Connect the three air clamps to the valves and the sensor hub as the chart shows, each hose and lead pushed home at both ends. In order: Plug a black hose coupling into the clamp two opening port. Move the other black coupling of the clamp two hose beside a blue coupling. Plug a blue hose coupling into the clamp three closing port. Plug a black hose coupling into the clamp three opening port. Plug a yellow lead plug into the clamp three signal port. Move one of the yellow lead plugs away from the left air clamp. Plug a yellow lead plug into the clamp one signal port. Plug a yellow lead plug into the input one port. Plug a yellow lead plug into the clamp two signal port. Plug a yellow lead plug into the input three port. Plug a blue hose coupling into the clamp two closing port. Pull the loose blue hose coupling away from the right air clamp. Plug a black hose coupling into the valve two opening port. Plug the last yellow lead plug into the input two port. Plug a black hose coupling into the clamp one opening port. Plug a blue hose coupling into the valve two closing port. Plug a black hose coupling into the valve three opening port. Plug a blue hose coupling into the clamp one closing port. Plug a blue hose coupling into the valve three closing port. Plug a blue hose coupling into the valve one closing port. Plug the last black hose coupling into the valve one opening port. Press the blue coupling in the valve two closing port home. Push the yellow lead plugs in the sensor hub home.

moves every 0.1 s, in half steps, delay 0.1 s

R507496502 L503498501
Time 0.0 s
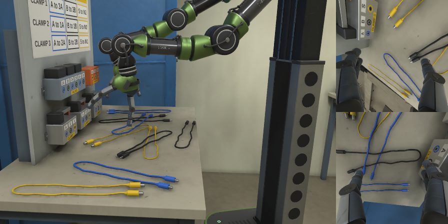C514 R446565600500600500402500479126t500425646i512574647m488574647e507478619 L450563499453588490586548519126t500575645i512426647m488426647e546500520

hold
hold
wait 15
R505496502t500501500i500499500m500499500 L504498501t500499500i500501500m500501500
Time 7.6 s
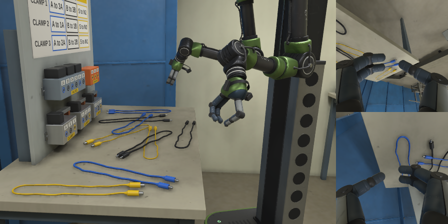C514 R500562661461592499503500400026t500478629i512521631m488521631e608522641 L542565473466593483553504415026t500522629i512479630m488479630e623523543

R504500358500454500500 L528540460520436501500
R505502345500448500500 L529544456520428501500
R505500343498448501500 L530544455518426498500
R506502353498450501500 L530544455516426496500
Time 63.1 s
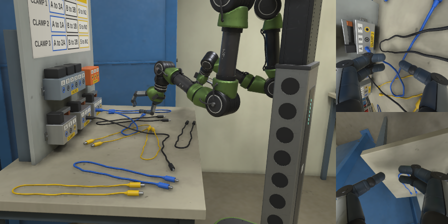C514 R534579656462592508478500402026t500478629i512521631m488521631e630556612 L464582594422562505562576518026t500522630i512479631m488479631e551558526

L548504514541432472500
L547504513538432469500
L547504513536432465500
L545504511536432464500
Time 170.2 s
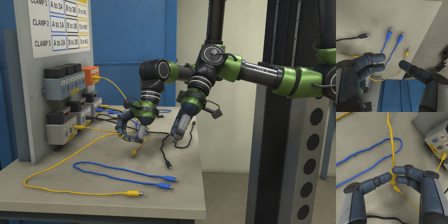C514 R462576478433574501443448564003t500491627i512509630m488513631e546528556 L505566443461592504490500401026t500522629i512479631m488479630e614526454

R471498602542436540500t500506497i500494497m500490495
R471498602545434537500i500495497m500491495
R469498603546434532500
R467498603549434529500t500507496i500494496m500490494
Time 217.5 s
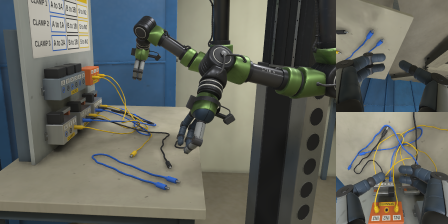C514 R469546586482598501491499400026t500478629i512521631m488521630e554527553 L510566425461592496510500400026t500522629i512479631m488479630e615525459

R505536619504556501500
R462542624504548501500
R433552626504540501500
R418560626503534501500
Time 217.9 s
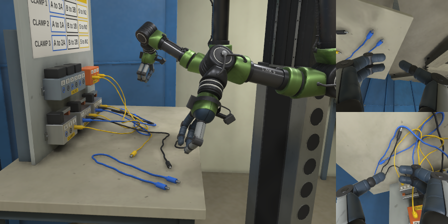C514 R470552605483598507461500408026t500478629i512521631m488521630e544528555 L510566425461592496510500400026t500522629i512479631m488479630e615525459

R414570625503530501500
R415576623503528501500
R417584617503528501500
R420590614503528503500
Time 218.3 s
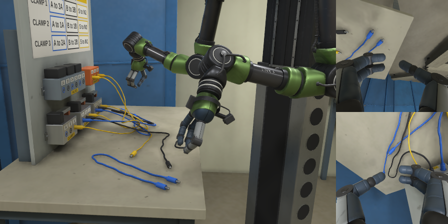C514 R456563625485598511446501416026t500478629i512521631m488521630e527526565 L510566425461592496510500400026t500522629i512479631m488479630e615525459

R424596607501526504500
R429598598501524504500
R439594584501520504500
R450584567501514502500
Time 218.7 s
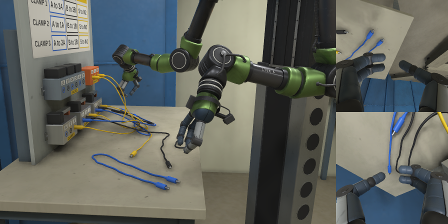C514 R443579642486598513435500424026t500478629i512521631m488521630e511519577 L510566425461592496510500400026t500522629i512479631m488479630e615525459

R464566547501510502500
R479546529
R490528514
hold
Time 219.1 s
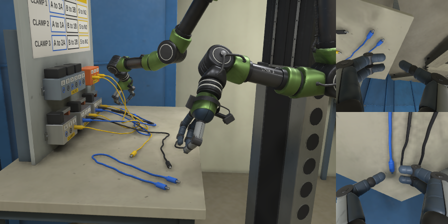C514 R437590650486598514431500428026t500478629i512521631m488521630e502513583 L510566425461592496510500400026t500522629i512479631m488479630e615525459

hold
hold
hold
R503504501
R506512500500502500500
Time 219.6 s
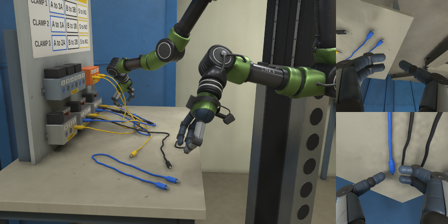C514 R437591650486598514430500428026t500478629i512521631m488521630e502512584 L510566425461592496510500400026t500522629i512479631m488479630e615525459

R508524499
R508530497
R506530498501502502500
R506526498
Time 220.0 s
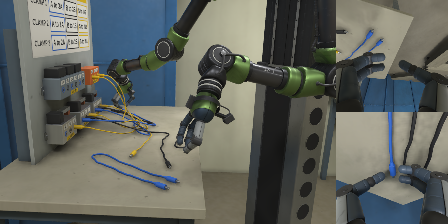C514 R437595650486598514430500429026t500478629i512521631m488521630e501511585 L510566425461592496510500400026t500522629i512479631m488479630e615525459

R504520499
R504514499t500504500i500496500m500496500
R502508499t500505500i500495500m500495500
R502506499t500505500i500495500
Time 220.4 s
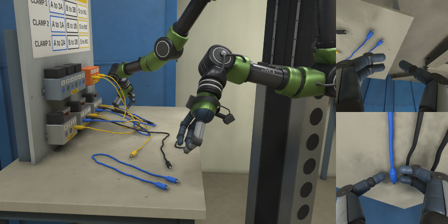C514 R438598650485598514429500429023t500480629i512520631m488519630e500510585 L510566425461592496510500400026t500522629i512479631m488479630e615525459

R504506499t500505500i500495500m500495500
R504508501t500505500i500495500m500495500
Rt500505500m500495500
Rt500505500i500501500m500495500
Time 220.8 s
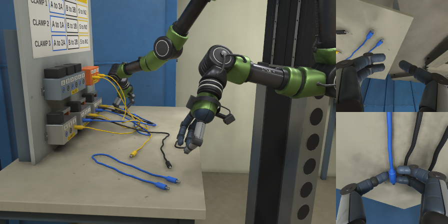C514 R437599650485598514429499429012t500486630i512516630m488514631e499510586 L510566425461592496510500400026t500522629i512479631m488479630e615525459

Rt500503499i500498500m500498499
Rt500507495i500494498m500494497
Rt500511492i500490497m500490495
Rt500511492m500490494
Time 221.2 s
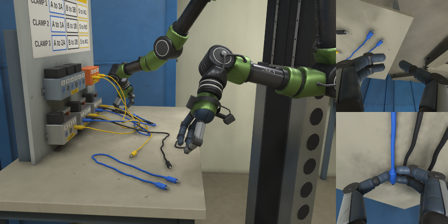C514 R437599650485598514429499429008t500489629i512515629m488513631e499510586 L510566425461592496510500400026t500522629i512479631m488479630e615525459

Ri500491497m500490495
R506500500
R509494501501502497500t500509495
R518486508501506497500
